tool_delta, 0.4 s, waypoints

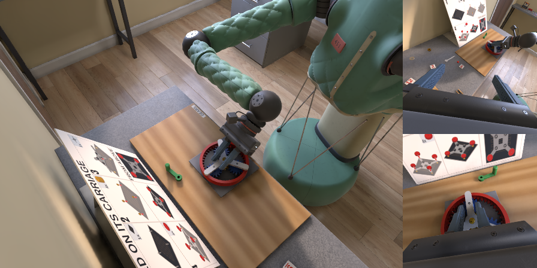R 48 704 416, -61 64 -48, -62 0 78, 25. L 376 506 109, -77 57 27, 33 0 94, 110. Camera 757, -1 81 59, 100 1 0

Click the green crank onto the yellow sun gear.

R529506491510499491503 L500500500
